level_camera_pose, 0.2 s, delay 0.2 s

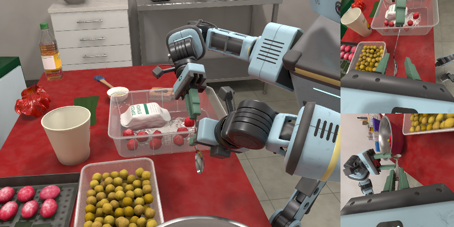R 53 423 737, 11 50 -86, -38 82 43, 12. L 68 452 639, -34 66 67, 92 36 11, 42. Camera 656, -1 50 87, 100 2 0
R513606434511550414462582543012 L517613410466566567592536511042

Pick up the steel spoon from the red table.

R497596448492558419453570554000 L526602398
